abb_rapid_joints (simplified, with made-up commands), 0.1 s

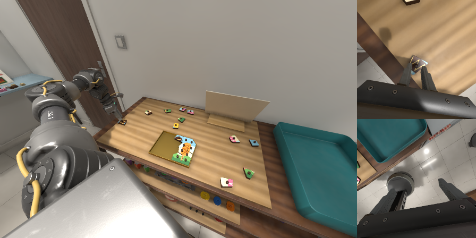R joints -17 138 27 111 -73 43 137, 421 -426 321, 0 0 -100, 0 -100 0, 110. L joints 122 89 -123 58 -82 14 -152, 335 766 64, 21 -13 -97, -51 -86 0, 24. Torso joints 661. Base. Head 41 39. Camera 115 56 567, 59 50 -64, 65 -76 0
T_ROB_R: MoveAbsJ [-16.8,137.7,27.5,110.9,-73.0,42.6,136.6], v10, fine, tool0;
T_ROB_R: g_MoveTo 110.0;
T_ROB_L: MoveAbsJ [121.9,89.4,-123.3,57.8,-82.5,13.5,-151.7], v10, fine, tool0;
T_ROB_L: g_MoveTo 24.4;
Set_torso [660.6];
Set_base [0.0,0.0,0.0];
Set_head [40.6,39.5];

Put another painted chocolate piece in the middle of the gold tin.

T_ROB_R: MoveAbsJ [-16.9,137.8,27.5,110.9,-73.0,42.6,136.6], v10, fine, tool0;
T_ROB_L: MoveAbsJ [120.0,89.5,-124.5,58.7,-79.4,15.0,-150.4], v80, fine, tool0;
